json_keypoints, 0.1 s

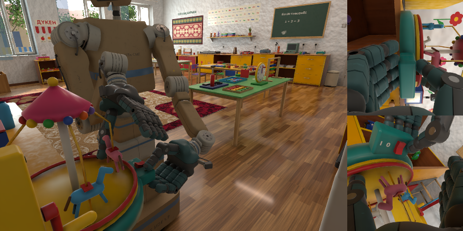R 535 -291 844, 61 -27 -75, 76 48 44, 156, tips 0 -98 179, 43 93 184, 14 93 184, -14 93 184, -43 93 184. L 578 -244 734, 6 -100 -1, 0 -1 100, 30, tips 0 34 180, 43 -23 183, 14 -23 183, -14 -23 183, -43 -23 183. Camera 1003 -554 1107, -68 65 -34, 69 72 -2
{"right": {"points": [461.8, -259.4, 933.6, 468.3, -333.9, 804.8, 601.6, -249.0, 883.2], "thumb": [0.0, -98.2, 179.3], "index": [42.7, 92.9, 183.6], "middle": [14.2, 92.9, 183.6], "ring": [-14.2, 92.9, 183.6], "little": [-42.7, 92.9, 183.6]}, "left": {"points": [571.3, -124.2, 735.1, 578.2, -244.2, 759.3, 578.3, -243.7, 708.8], "thumb": [0.0, 33.7, 179.6], "index": [42.7, -22.6, 183.3], "middle": [14.2, -22.6, 183.3], "ring": [-14.2, -22.6, 183.3], "little": [-42.7, -22.6, 183.3]}}

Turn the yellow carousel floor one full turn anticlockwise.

{"right": {"points": [439.2, -275.2, 930.5, 443.3, -354.2, 804.4, 579.2, -271.1, 880.1], "thumb": [0.0, -97.4, 180.2], "index": [42.7, 92.8, 183.7], "middle": [14.2, 92.8, 183.7], "ring": [-14.2, 92.8, 183.7], "little": [-42.7, 92.8, 183.7]}, "left": {"points": [571.1, -124.8, 735.6, 578.4, -244.7, 752.8, 578.2, -244.5, 717.1], "thumb": [0.0, 18.6, 175.4], "index": [42.7, -15.4, 180.8], "middle": [14.2, -15.4, 180.8], "ring": [-14.2, -15.4, 180.8], "little": [-42.7, -15.4, 180.8]}}
